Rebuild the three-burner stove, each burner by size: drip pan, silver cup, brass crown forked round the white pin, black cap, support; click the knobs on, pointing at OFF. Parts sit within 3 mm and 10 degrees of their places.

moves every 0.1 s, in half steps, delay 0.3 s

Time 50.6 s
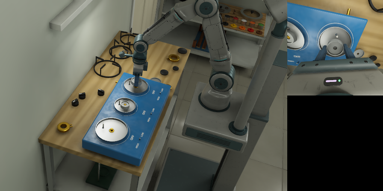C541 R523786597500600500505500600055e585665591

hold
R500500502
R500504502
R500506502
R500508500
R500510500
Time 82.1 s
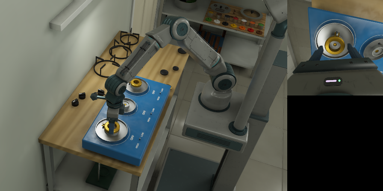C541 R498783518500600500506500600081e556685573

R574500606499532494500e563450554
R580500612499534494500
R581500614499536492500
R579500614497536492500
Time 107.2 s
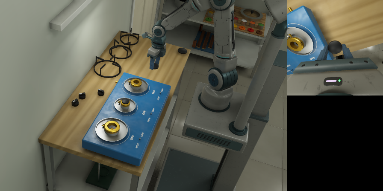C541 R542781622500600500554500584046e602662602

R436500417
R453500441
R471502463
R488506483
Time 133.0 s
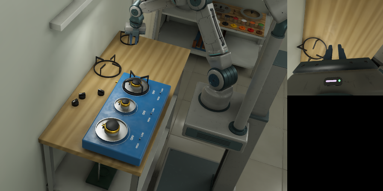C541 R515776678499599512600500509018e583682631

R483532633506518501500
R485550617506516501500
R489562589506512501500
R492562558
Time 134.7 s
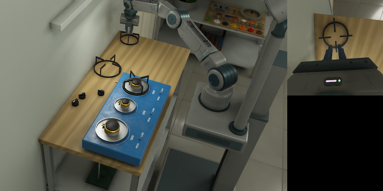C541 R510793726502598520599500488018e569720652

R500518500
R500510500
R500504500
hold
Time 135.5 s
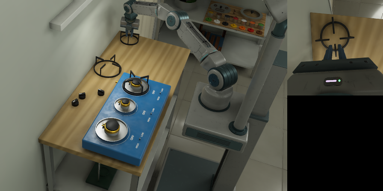C541 R510799726502598520599500487018e569723653

R500498500
hold
hold
hold
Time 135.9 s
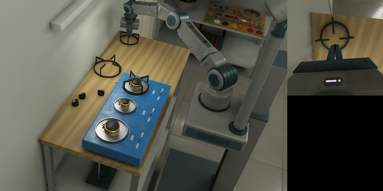C541 R510799726502598520599500487004e569722653

R500490498
R500478496
R500450484500498500500
R501426464500496500500
R500404434500492500500
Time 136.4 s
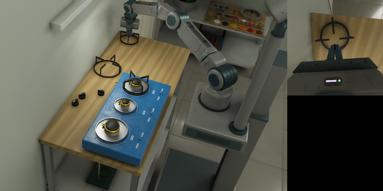C541 R510797726502598520599500487004e569721653

R501400404500490500500e533380445
R500400379500488500500e541376430
R501404367500488500500e542384420
R500422359500486500500e538400415
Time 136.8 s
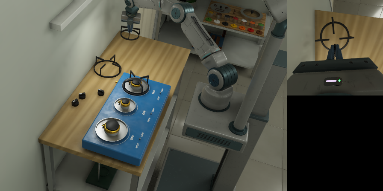C541 R510780714501598520600501492004e574702645

R500444359500486498500e534418419
R502470359498486498500
R500488359498486500500
R500498359498486500500
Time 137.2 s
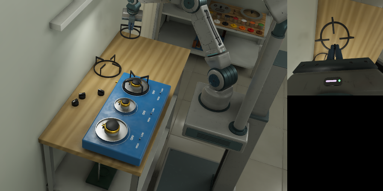C541 R511765689499598521600501500004e580684632

R501500361500486500500
R501500361500486500500
R501500361498486500500
R499498361498486498500
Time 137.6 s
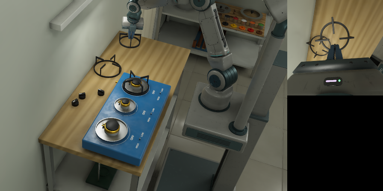C541 R511763660498598521599500510004e586672617

R501498361500486500500e517480453
R501498361500486500500
R501500361500486500500
R499500361498486500500
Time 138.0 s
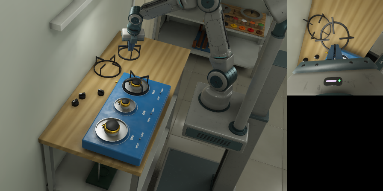C541 R512763628496598520598500521004e591665601

R499500361498486500500
R501498361500486500500
R501500361500486500500
R501500361500486500500
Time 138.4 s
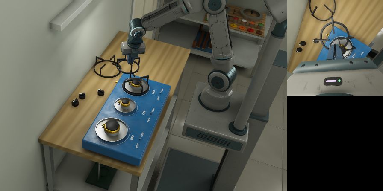C541 R513763599494598519595500531004e593662593

R501500365500486500500
R500504375500488500500e472512481
R500514392498488500500e465514485
R499532424498492500500
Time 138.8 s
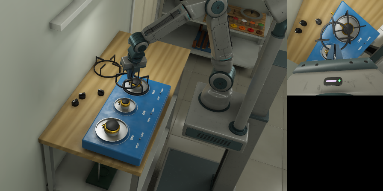C541 R514763571492598519592500540004e591663586

R501544450498494500500
R500552476
R501548492
R500534500
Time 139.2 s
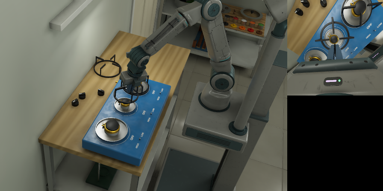C541 R514769553491598518589500546004e583666583

R500518500
R500506500
hold
hold
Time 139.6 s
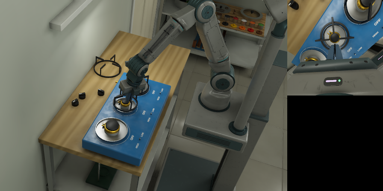C541 R514776552491598518589500546004e578668582

hold
R500502502
R500504502502500502500
R502508502
R502510500
R500510502
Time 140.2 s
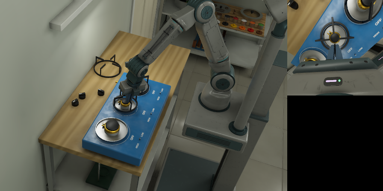C541 R514777552491598518589500546004e578668582

R500510502
R500510500
R502510498
R500510498
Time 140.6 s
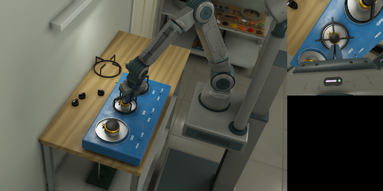C541 R514779552490598518589500546004e577669581

R500510500
hold
hold
hold
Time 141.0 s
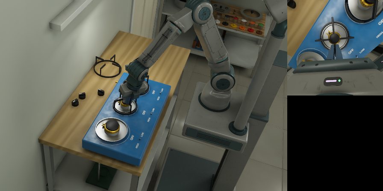C541 R514782552490598518589500546004e576670581

R500500500500500500514
hold
hold
hold
R500494502
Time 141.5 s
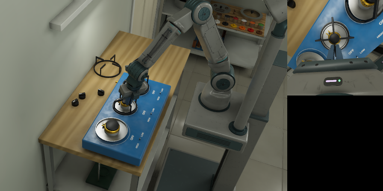C541 R514782552490598518589500546018e576670581

R500484502
R499472510500498500500
R496464522498496498500
R489470549496492498500
R482484579496486498500
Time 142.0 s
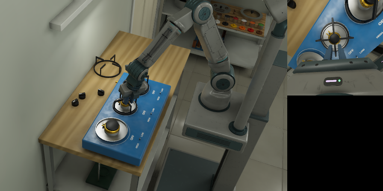C541 R514781553490598518589500546018e577669581

R478496604494480495500e511500555
R472500622492476495500
R469502632492476495500
R471502634494474495500
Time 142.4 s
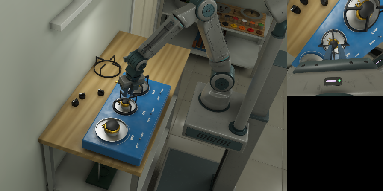C541 R511775564490598515585500553018e581667589

R471500632495474493500
R471500634495474493500
R471502634495474493500e490532581
R471502634497474494500e488540583
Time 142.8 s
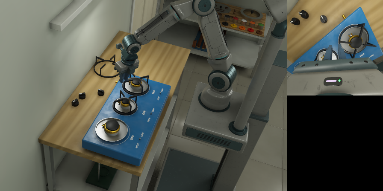C541 R505775591492599509574500567018e581670603

R473510634497474494500
R473524632495476493500
R474542620497478494500
R478558606498480496500
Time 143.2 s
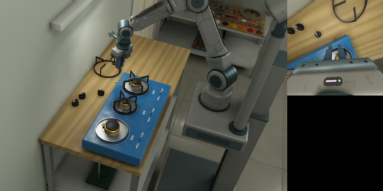C541 R498775619496600504560500580018e578678620

R483562577498484496500
R489558547498490498500
R494544524
R499526508502498500500
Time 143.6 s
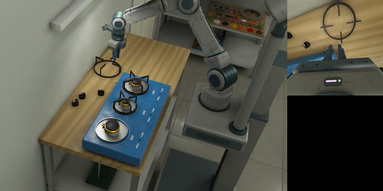C541 R493785642499600500547500588018e572691633

R500510500
hold
R500500500
hold
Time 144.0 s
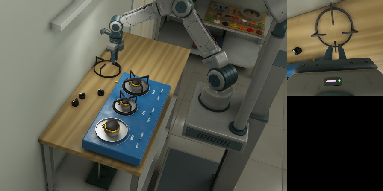C541 R492793647501600500544500590018e569695635

hold
R500502500
R500506500
R500516500
R500522502e499512512
R500526502500502502500
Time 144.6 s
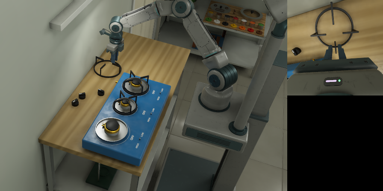C541 R492793647500600500544500590018e569696635

R502526500
R500518498500500500500
R498510498
hold
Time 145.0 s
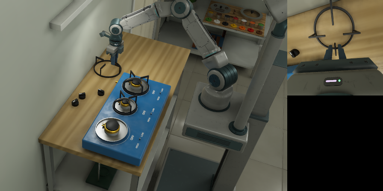C541 R492798647500600500545500589018e569698637

hold
hold
R500500500500500500482
hold
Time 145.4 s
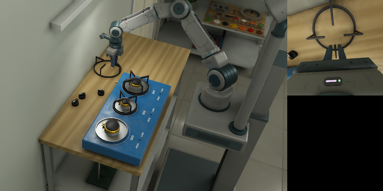C541 R492800647500600500545500590018e568699637

hold
hold
hold
hold
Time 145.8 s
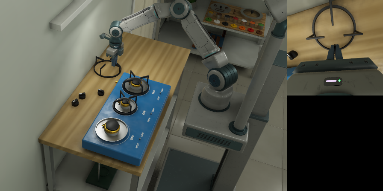C541 R492800647500600500545500590004e568699637

R500492500
R500480498
R501452486500496500500
R503426468500492502500
R506406436500486502500
R511402409500482500500
R511402385500476500500e529438447
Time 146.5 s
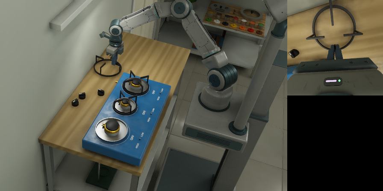C541 R492794645501600500543500590004e570694634

R512406373500472500500e529444445
R513420367500472500500e524452444
R513438365500472500500
R513466365500470500500
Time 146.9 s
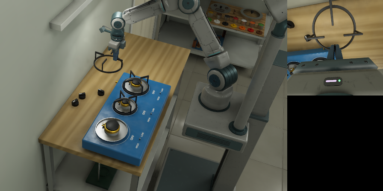C541 R494774626500600500530500596004e577681624

R515486365500470500500
R515496365498472500500
R513498365498472500500e486496462
R513498367500470500500e479500466
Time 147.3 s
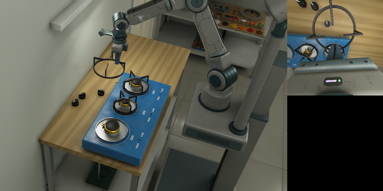C541 R498764598500600500509500600004e578675613

R513498367500470502500e476502461
R513498365500472502500e472504457
R515500365498472500500
R513498367498472500500
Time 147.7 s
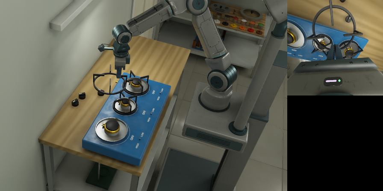C541 R501763570501600500488500599004e574674604

R513500371498472500500
R514504381500474502500
R512514399500478502500
R507530428498484500500e465526468
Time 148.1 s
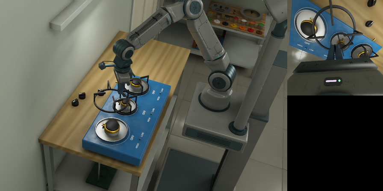C541 R504763542501600500468500595004e567677594

R504544456498490500500e468528483
R502550482
R503546492
R500530500
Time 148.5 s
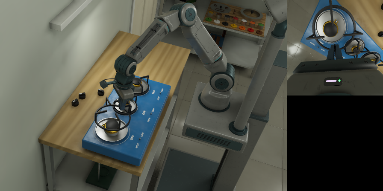C541 R506767524501600500455500590004e561680587

R500518500
hold
hold
hold
